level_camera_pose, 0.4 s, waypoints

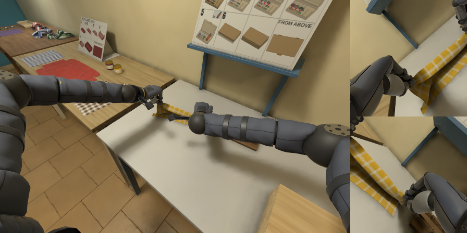R 113 498 511, 15 92 37, 19 -40 90, 0, tips 14 39 124, 20 50 125, 3 49 125, -13 47 122, -28 49 109. L -76 479 598, 19 93 32, -61 37 -70, 0, tips 12 -46 122, 21 -45 124, 2 -50 126, -12 -47 121, -28 -49 109. Base. Head 15 44. Camera 564, 0 69 72, 100 0 0
R528625378515592537519460590000t500500500i500500500m500500500r500500500l500500500 L481620400519593532439537430000t500500500i500500500m500500500r500500500l500500500 B500500500 E500500

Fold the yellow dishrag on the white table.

R531621384514592537520461590000t504529486i499482491m502493496l501501500 L483615403518593531440536428000t506480490i498512494m502510495l500499500 E499500
